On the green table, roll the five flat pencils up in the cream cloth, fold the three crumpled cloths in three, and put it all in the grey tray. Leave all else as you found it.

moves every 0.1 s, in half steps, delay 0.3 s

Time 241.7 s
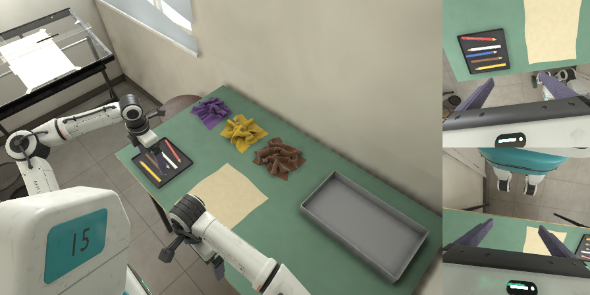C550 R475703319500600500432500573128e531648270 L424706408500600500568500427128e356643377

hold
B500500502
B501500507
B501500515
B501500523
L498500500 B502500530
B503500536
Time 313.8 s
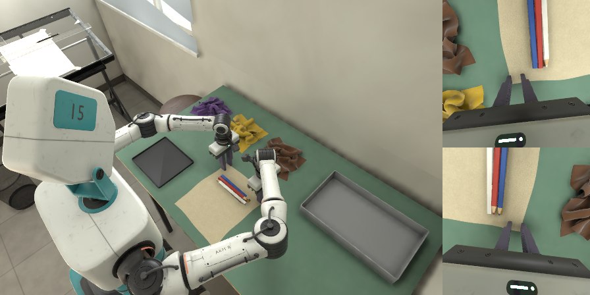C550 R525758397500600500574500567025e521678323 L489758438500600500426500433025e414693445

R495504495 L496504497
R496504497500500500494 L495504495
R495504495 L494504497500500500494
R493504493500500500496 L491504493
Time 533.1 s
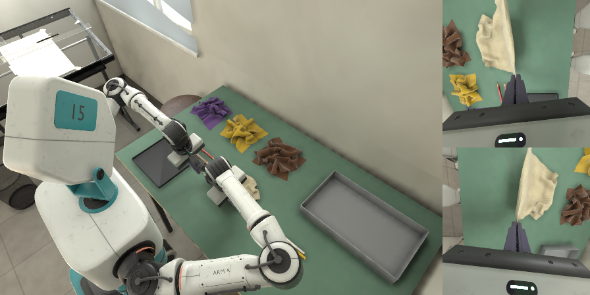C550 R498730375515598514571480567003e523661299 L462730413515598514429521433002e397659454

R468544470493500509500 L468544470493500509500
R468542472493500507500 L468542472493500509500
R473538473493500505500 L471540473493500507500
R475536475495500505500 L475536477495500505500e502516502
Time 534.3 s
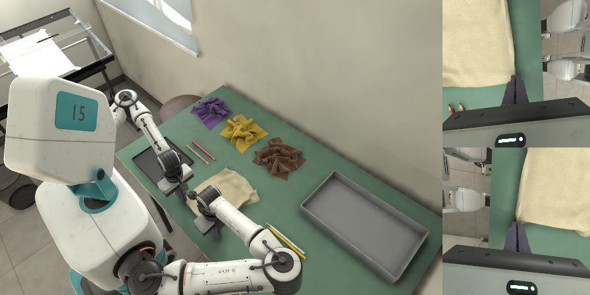C550 R480756358500600500573500569003e525674300 L444756396500600500427500432002e400673455

R500498498500500500510 L498500500500500500510
R500500496500500500518 L498500500500500500518
R500500496 L498500498
R497500494498500500523 L496500497500500500523
R495498491 L491498493
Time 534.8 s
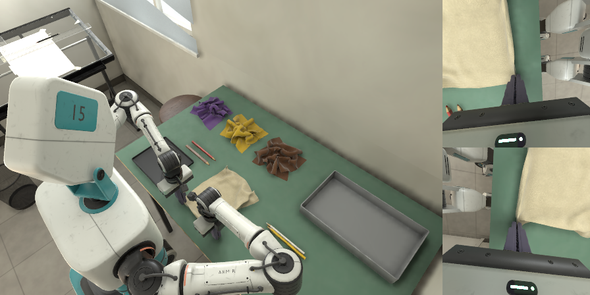C550 R479756357500600501573500569003e525674300 L444756395500600500427500432002e400674455

R490496487500500500504 L489496489500500500504
R488494483 L486494486
R486490482 L482490484500500500503
R488488483 L484488486
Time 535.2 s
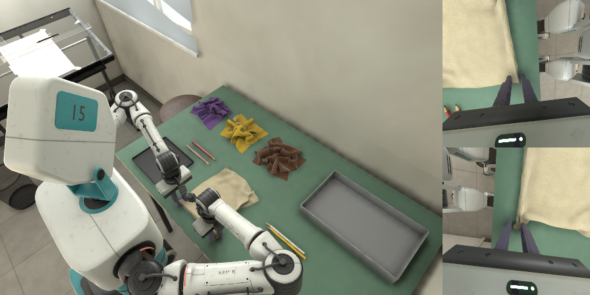C550 R478756356500600500573500568030e525674299 L442756394500600500427500431029e400674455

R491484489500500500504 L491484489
R495472495 L497472494
R500460500 L500460500
R502456504 L502456504
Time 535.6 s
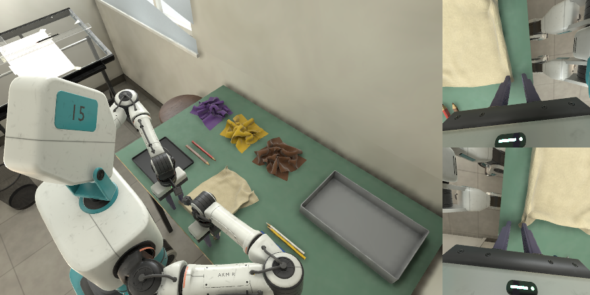C550 R476754352500600500573500569034e525673297 L439754391500600500427500431032e401673454

R505458505498500500503 L507458505500500500504
R514472512 L514470512
R523484521500500500503 L523484521500500500508
R534490532e498490504 L536490532
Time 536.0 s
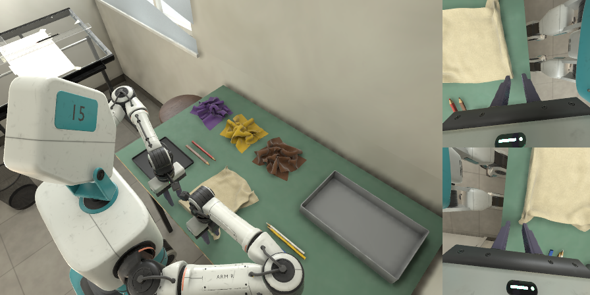C550 R476745352500600500573500568037e525669296 L439745391500600500427500431032e400668454

R545490543500500500504 L547492541500500500508
R555492554 L559492551
R564494563500500500505 L565492559502500500505e506498497
R569494568 L572494564e513494492
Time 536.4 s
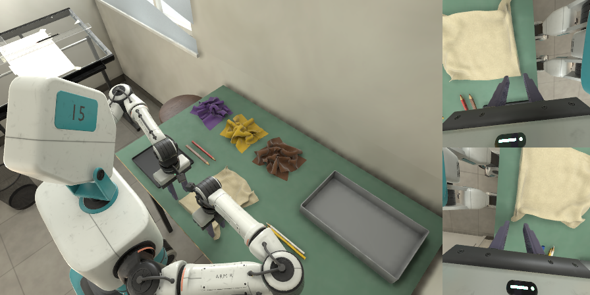C550 R482741358500600500573500569044e524667296 L446741396500600500427500431044e398666455

R573494570502500498504 L577494567500500500504
R573494572 L579494569
R573494572502500498504 L579494567502500498504
R569496568 L574496562
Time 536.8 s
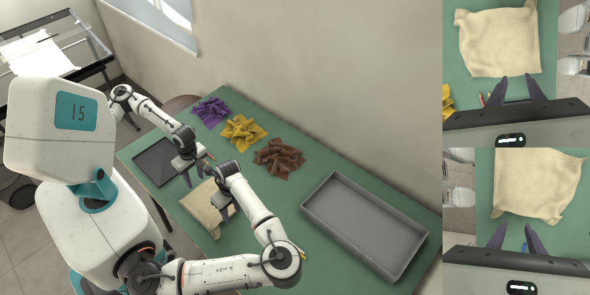C550 R494740370499600499573501568049e524667302 L458740408500600500427500432049e400666454

R564498563e490498550 L567498558
R557498556 L559498551
R548496547502500498504 L549498542502500498503
R532498532 L536498530
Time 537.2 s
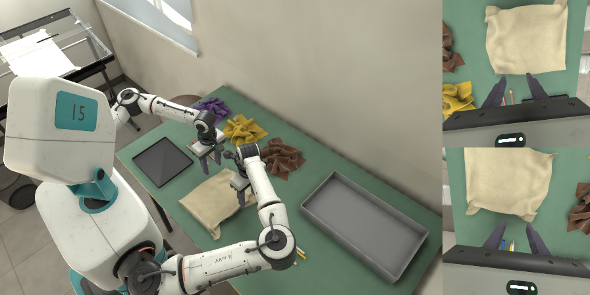C550 R512739387499600499573501568057e523668312 L477739424499600499427499432057e406669451

R521500522 L522500519e517494488
R509500511 L511500509
hold
hold
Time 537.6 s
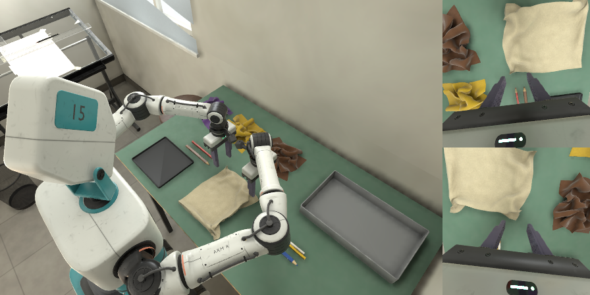C550 R521738396500600499573501569061e521668321 L487738432500600499427499432060e412670447

hold
R498508498500500500484 L503508494500500500485
R493518495500500500460 L507518489500500500460
R491530491500500500460 L510530483500500500460
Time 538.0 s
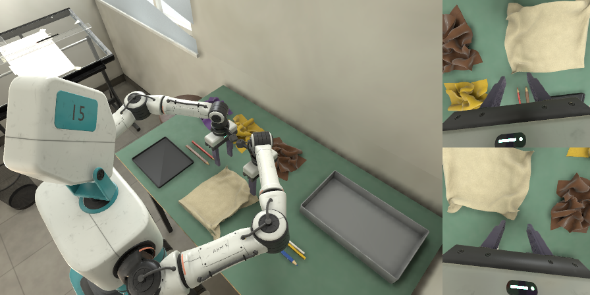C550 R521738397500600500573500569061e520668322 L487738433500600500427500432060e413669446

R489538491500500500460 L510538479500500500460
R489540491500500500461 L508540483500500500460
R491540493 L507540487500500500470
R496538497 L503536496
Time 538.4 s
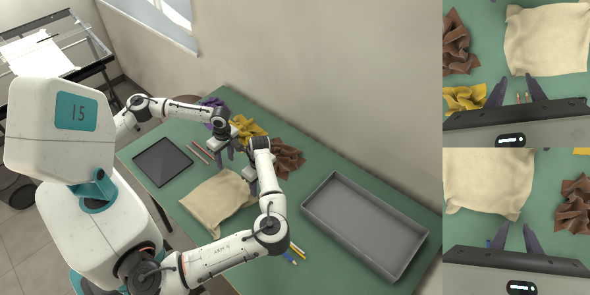C550 R520743396500600500573500569029e521670321 L489743430500600500427500432041e415671445

R496534500 L500534502
R498532500 L497532506
R500530500 L495530509
R498524500 L497524508
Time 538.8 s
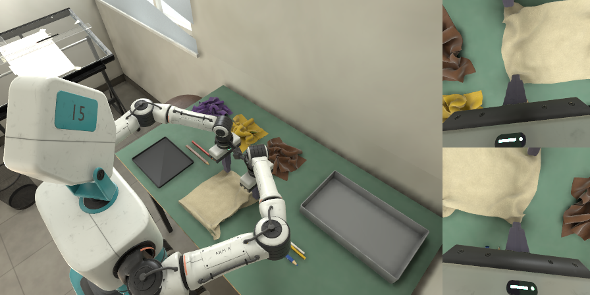C550 R518752394500600500573500569000e522674320 L490751428500600500427500432000e417676444

R500514500 L497516508
R502506502 L497508506
R504502502 L499502506
R508502501 L499502508
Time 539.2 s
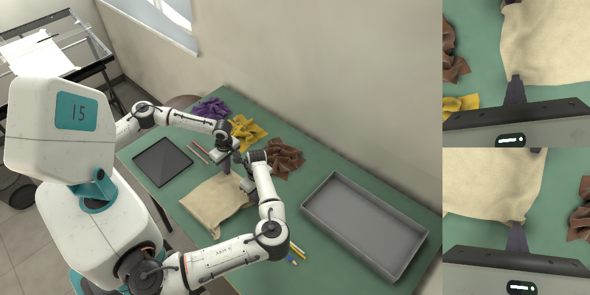C550 R518758395500600500573500569000e522677321 L489757430500600500427500432000e416679444

R512502503 L499502508
R514502502 L497502510
R517502504 L497502512
R519502504 L500502514
